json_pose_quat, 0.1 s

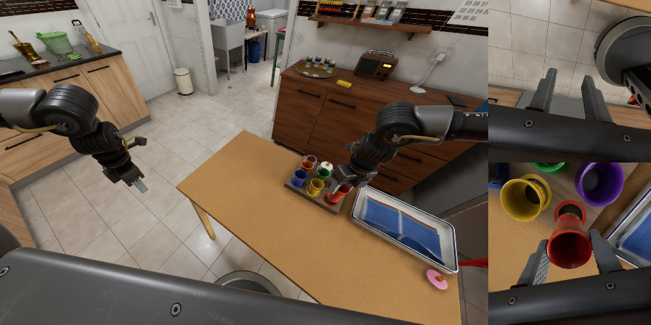R 489 -286 121, 0 0 -100, 30 -96 0, 50. L 367 403 167, 0 -1 -100, -49 -87 1, 34. Base. Camera 127 12 633, 64 10 -76, 15 -99 0
{"right": {"position": [0.489, -0.286, 0.121], "rotation": [0.001, 0.989, 0.150, -0.002], "gripper": 0.050}, "left": {"position": [0.367, 0.403, 0.167], "rotation": [0.003, 0.967, -0.256, -0.001], "gripper": 0.034}, "base": [0.000, 0.000, 0.000]}

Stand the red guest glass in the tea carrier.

{"right": {"position": [0.496, -0.288, 0.108], "rotation": [0.001, 0.989, 0.150, -0.001], "gripper": 0.044}}
